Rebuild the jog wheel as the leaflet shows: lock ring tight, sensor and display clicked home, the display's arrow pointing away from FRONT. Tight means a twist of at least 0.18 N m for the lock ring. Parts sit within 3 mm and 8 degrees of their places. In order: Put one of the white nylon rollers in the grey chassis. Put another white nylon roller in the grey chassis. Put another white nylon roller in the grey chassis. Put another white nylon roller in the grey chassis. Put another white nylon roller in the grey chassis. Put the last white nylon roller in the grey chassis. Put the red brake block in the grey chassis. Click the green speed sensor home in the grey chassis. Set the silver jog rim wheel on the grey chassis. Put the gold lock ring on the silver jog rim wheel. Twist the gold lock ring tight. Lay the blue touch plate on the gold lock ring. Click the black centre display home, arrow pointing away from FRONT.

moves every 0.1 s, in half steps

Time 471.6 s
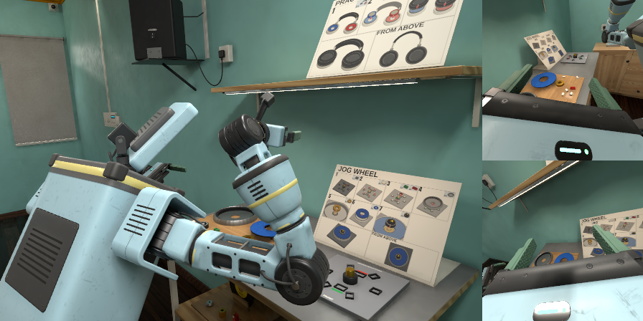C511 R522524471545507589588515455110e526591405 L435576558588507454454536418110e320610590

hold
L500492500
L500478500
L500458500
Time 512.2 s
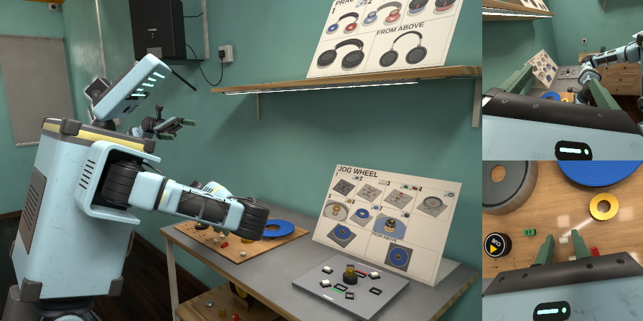C511 R477628546539584538570500428034e501583463 L444532575575507434436536432110e346576630

R500516500
hold
R500502500
hold
R500500500500500500466
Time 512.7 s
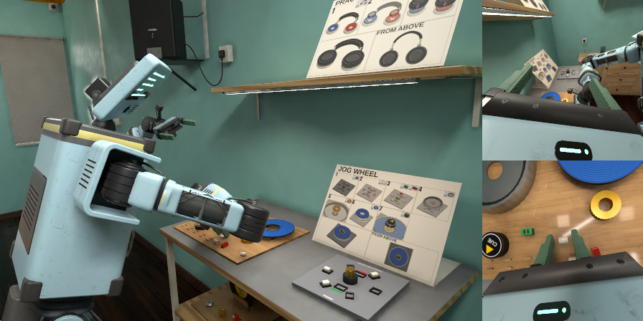C511 R478630546539584538570500428034e500584463 L444532575575507434436536432110e346576630

hold
hold
hold
hold
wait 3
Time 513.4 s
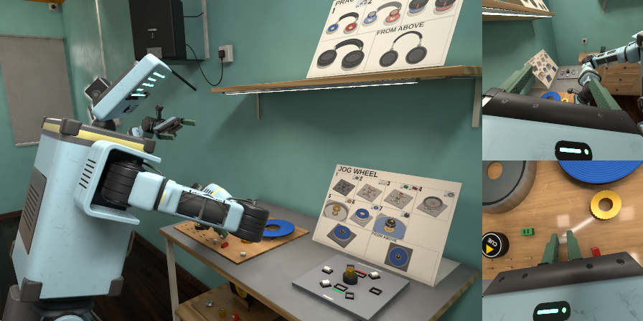C511 R477630546539584538570500428017e500584463 L444532575575507434436536432110e346576630

R500496500
R500488500
R504476500
R511470496500502500500
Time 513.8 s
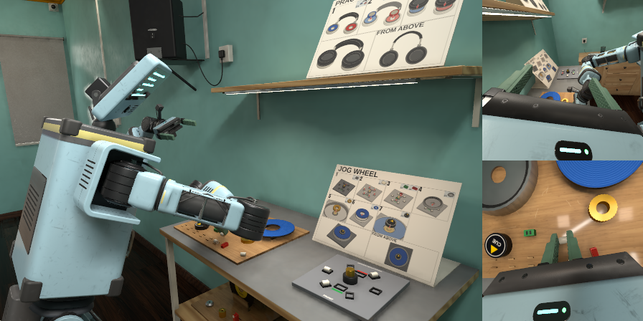C511 R478626546539584538570501428017e501583463 L444532575575507434436536432110e346576630

R533468485500508500500
R557470474500516500500e515472466
R579474461500522500500e517468449
R589478451500524500500
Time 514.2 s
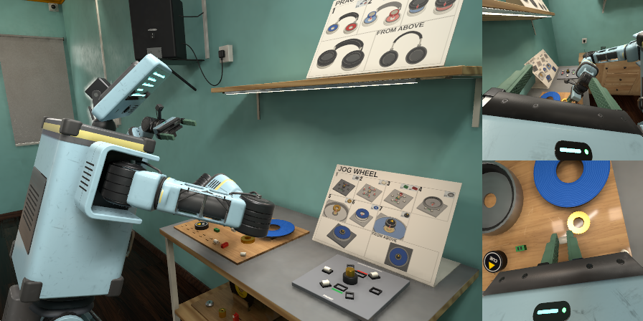C511 R491620540543584533560501420017e503577456 L444532575575507434436536432110e346576630

R589480439500526500500
R585480432500526500500
R580484426500526500500
R572488426499526498500e497474428
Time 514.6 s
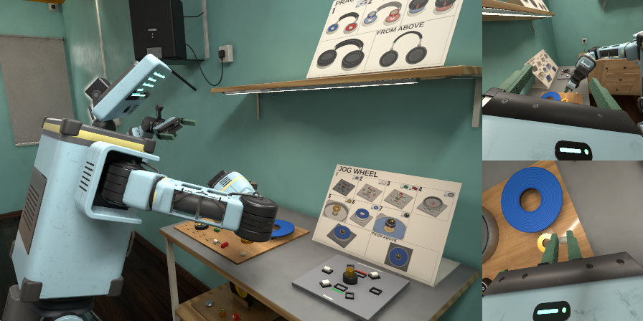C511 R509616525549584525544501410017e504573440 L444532575575507434436536432110e346576630

R568490421499524498500
R566490418498524501500
R562492416498524501500
R560494417500526500500
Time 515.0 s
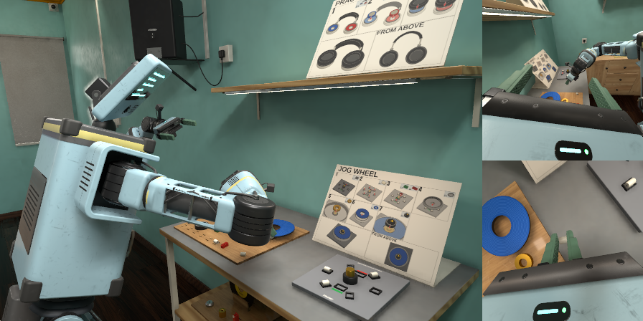C511 R522614507552584515527500404017e502568424 L444532575575507434436536432110e346576630

R559496415500526500500
R557498411500524500500
R555498411499524498500
R553500412499524498500e474474448
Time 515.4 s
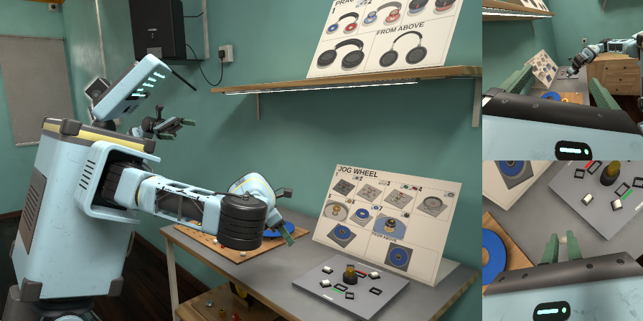C511 R534614488554584505509500400017e496564411 L444532575575507434436536432110e346576630

R553502412500524500500e474472451
R552504410500524500500
R549508409498524501500
R551510408498524501500
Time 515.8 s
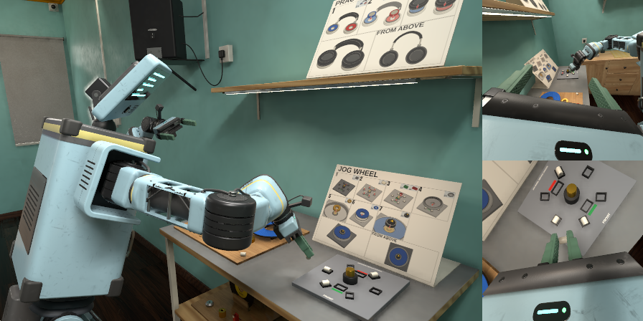C511 R545615468554584495491500400017e490559401 L444532575575507434436536432110e346576630

R552512410500524500500
R550514411500526500500
R550518418500524500500
R544522428499520498500
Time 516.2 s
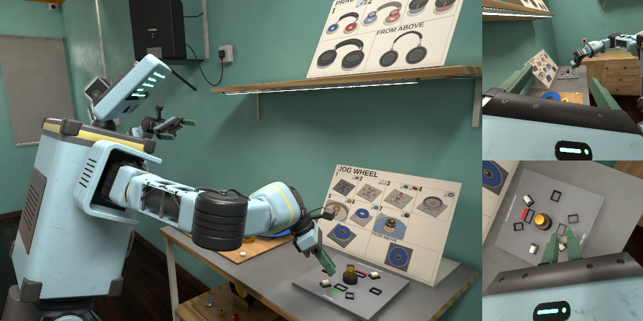C511 R556618450552584486473500404017e486556396 L444532575575507434436536432110e346576630

R534522448499516498500
R522518466500510500500
R510512485500504500500
R504508495
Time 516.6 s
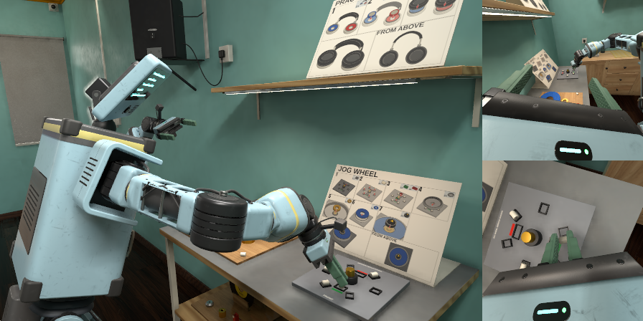C511 R560622444551584482467500406017e486557395 L444532575575507434436536432110e346576630

R500504500
hold
hold
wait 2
R506504499
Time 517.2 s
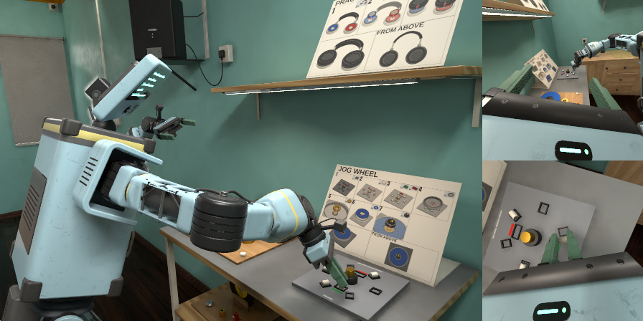C511 R560622444552584482467500406017e486557395 L444532575575507434436536432110e346576630

R513510495
R518516492
R521518492
R515518494
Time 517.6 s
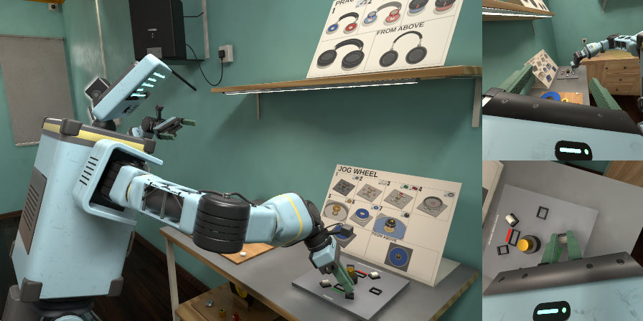C511 R564626442551584482467500406017e487558397 L444532575575507434436536432110e346576630

R507516496
R502512499
R500508500
R500506500
hold
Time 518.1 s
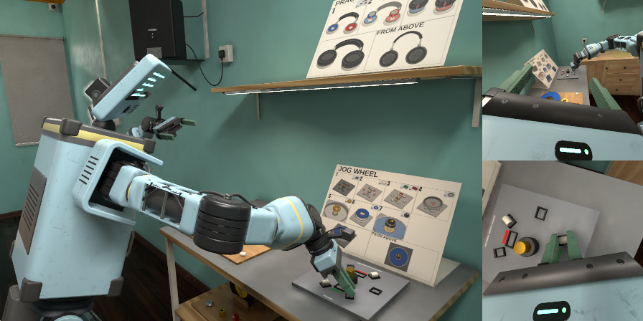C511 R565627442552584482467500406017e487559397 L444532575575507434436536432110e346576630

hold
R500506500501500502510
R500506500501500502508
hold
hold
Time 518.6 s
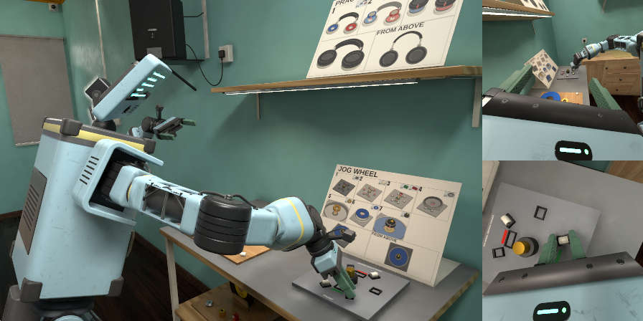C511 R565628442551584483467501406025e487559397 L444532575575507434436536432110e346576630

R498496501
R500490500
R500480500
R498470504
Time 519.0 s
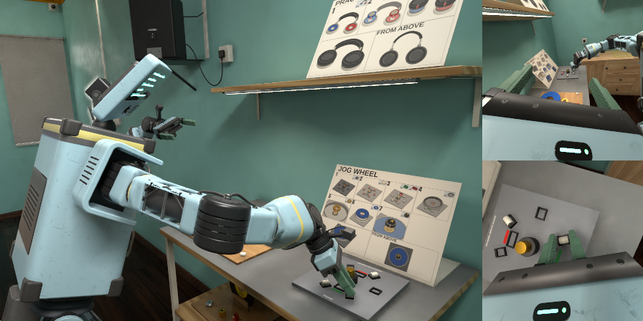C511 R564626442551584483467501406025e487558397 L444532575575507434436536432110e346576630

R488466516499496498500
R474464531499490498500
R458468552500486500500
R446472571500480500500
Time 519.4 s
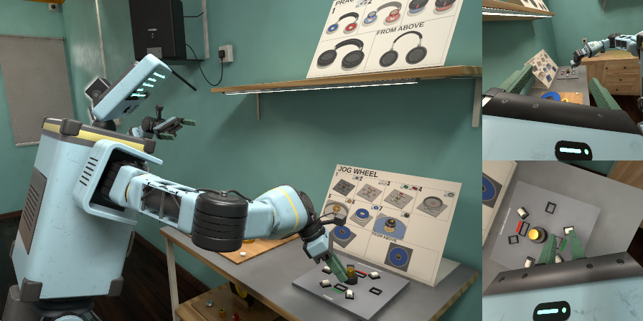C511 R559619448553584486473501404025e486557396 L444532575575507434436536432110e346576630

R440480583500478500509
R439484586500478500500
R439486586501478502500e518506524
R439488586501478502500e524506533
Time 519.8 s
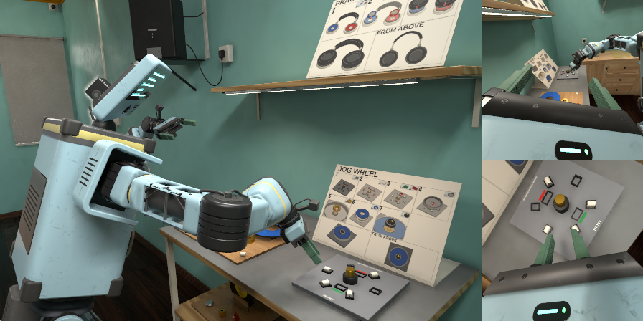C511 R546615467554584495489501401034e489558399 L444532575575507434436536432110e346576630

R440490588500478500500
R438494589500476500500
R437494587500476500500
R436496585501478502500
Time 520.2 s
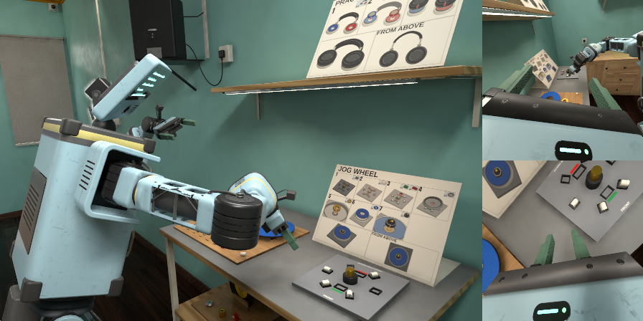C511 R533613486555584504507500400034e494562407 L444532575575507434436536432110e346576630

R435500584501478502500
R434502585498478501500e530520564
R430502582498478501500e528518569
R429502581500478500500e524520574
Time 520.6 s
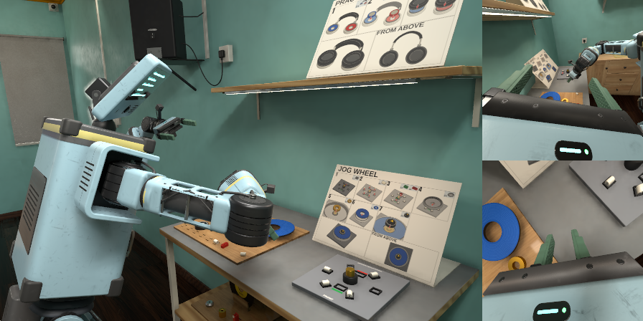C511 R519613504553584512523500403034e501566421 L444532575575507434436536432110e346576630

R425506578501478502500
R424506576501478502500
R422508573500478500500
R417512569500476500500
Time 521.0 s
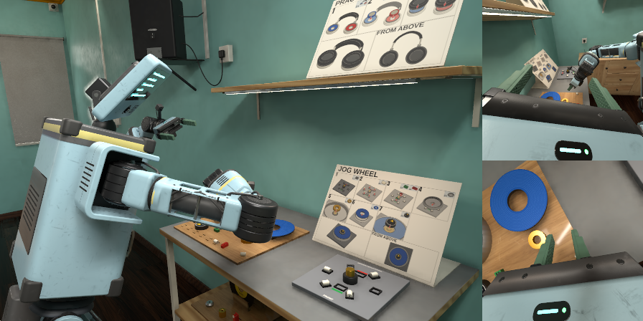C511 R503615520549584521538500408034e504572438 L444532575575507434436536432110e346576631

R414514564500476500500e502522580
R413516557501478502500e498520580
R412516551501478502500
R413520541498480501500
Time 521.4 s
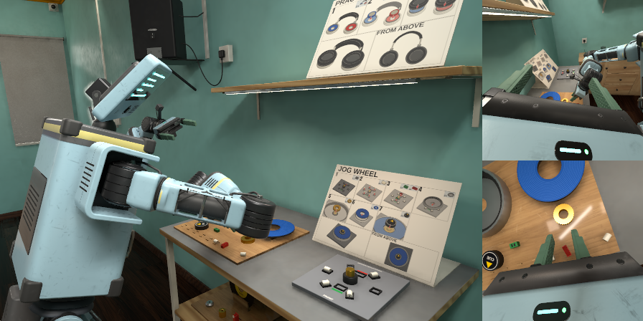C511 R484618533545585529554500416034e504578455 L444532575575507434436536432110e346576631

R429518529500484500500
R448518518500488500500e492510537
R469514511500492500500e499492522
R487510505e503486512
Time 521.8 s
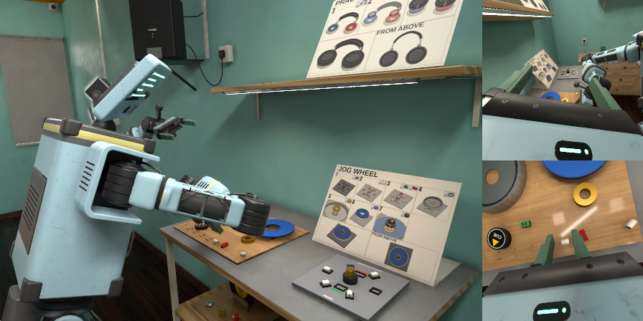C511 R472622538542585533561500421034e502580464 L444532575575507434436536432110e346576630

R496508500e504490502
Re503496498
hold
R500502500
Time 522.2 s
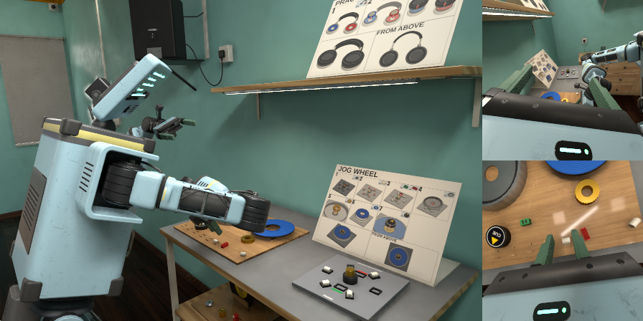C511 R472623538542585533561500421034e502579465 L444532575575507434436536432110e346576630

hold
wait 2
R501508497
R501516495
R501526495501498502500
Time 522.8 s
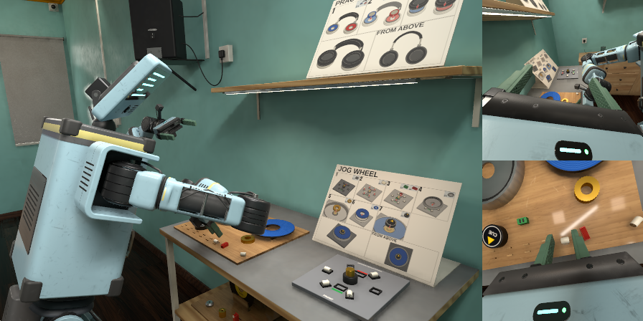C511 R472625537542585533562500421034e502580464 L444532575575507434436536432110e346576630

R501528497
R500524500500500500500
R500516500
R500508500
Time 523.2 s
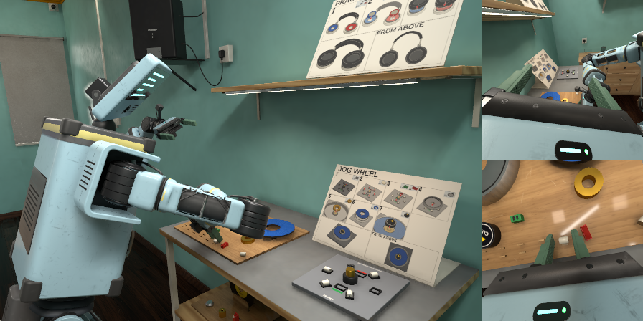C511 R472630537541585533562500422034e501582462 L444532575575507434436536432110e346576630

hold
hold
R500500500500500500466
hold
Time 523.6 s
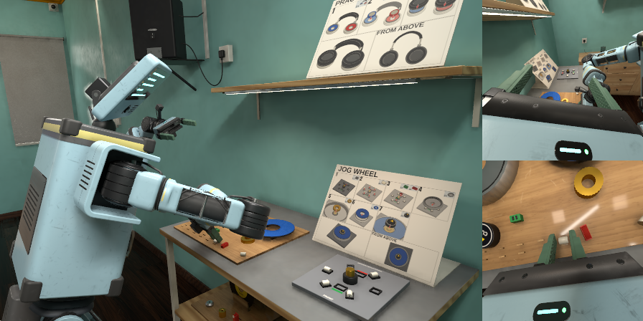C511 R472630537541585533562500422019e501582462 L444532575575507434436536432110e346576630

hold
hold
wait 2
R500494500
R500488500
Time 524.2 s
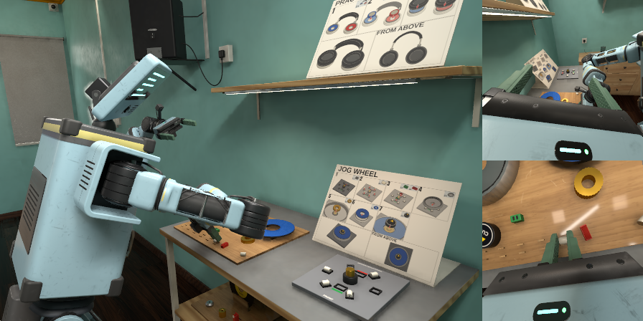C511 R472629537541585533562500422017e501582462 L444532575575507434436536432110e346576630

R503476498
R512468493500504500500
R533464481500510500500
R556466470500516500500e517466458
